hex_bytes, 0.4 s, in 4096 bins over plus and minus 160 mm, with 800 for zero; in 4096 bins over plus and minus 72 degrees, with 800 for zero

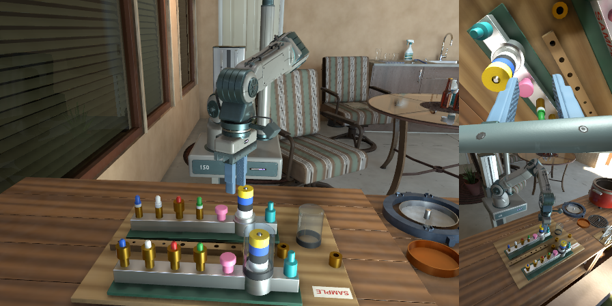R 16 334 705, 0 100 0, -50 0 -86, 38. Base. Camera 1308, 0 34 94, 100 0 0

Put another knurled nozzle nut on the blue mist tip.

AC27B29667FD805364A6D800800800
